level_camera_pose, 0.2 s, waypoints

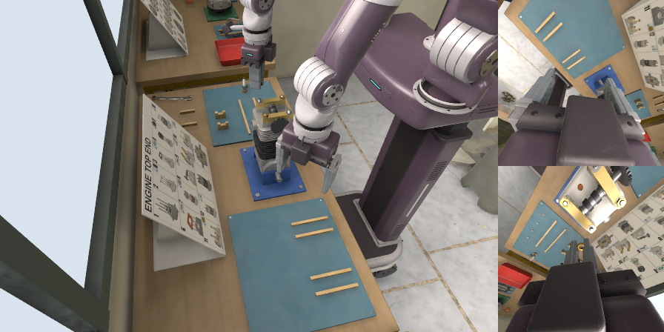R 11 490 739, 0 100 1, -39 0 -92, 12. L 104 505 419, 0 100 0, -83 0 56, 94. Base. Camera 787, -2 75 66, 100 2 0
R503623435500600501461500408012 L526626355500600500417500556094 B500500500

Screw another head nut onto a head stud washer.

R504621430500600500477500403008
